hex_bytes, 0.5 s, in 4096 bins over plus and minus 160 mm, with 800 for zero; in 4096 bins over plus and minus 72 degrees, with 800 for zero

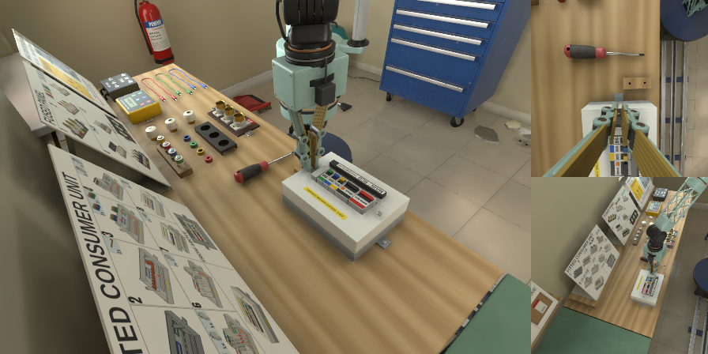R 60 443 532, 0 100 -1, 89 1 46, 7. Base. Camera 534, -7 67 73, 100 10 0

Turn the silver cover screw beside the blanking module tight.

7DC8457F4804806CDFF62800800800
